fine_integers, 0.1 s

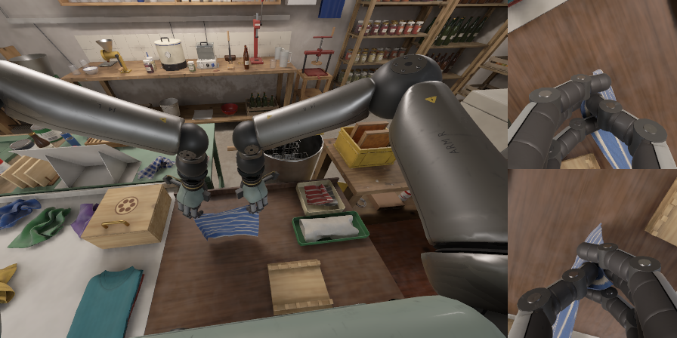R 457 -45 242, 0 -5 -100, -88 -47 2, 0, tips 0 -3 144, 23 -4 142, 0 12 150, -23 -4 143. L 452 162 259, 0 22 -97, 88 -46 -11, 0, tips 0 3 143, 23 7 143, 0 -12 150, -23 6 143. Base. Camera 136 -8 778, 68 -8 -73, -11 -99 0
45734,-4526,24167,26618,-15903,320,0,0,-349,14366,2303,-429,14249,0,1183,14970,-2303,-397,14278,45167,16187,25866,-25262,-15068,-1692,0,0,289,14334,2303,729,14264,0,-1185,15005,-2303,611,14259,0,0,0

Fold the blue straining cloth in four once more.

45753,-4488,23895,26615,-15901,325,0,0,1031,13594,2303,-482,14248,0,-693,14192,-2303,-456,14252,45187,16224,25690,-25263,-15062,-1695,0,0,-878,13726,2303,736,14256,0,621,14253,-2303,561,14252,21,-8,-2
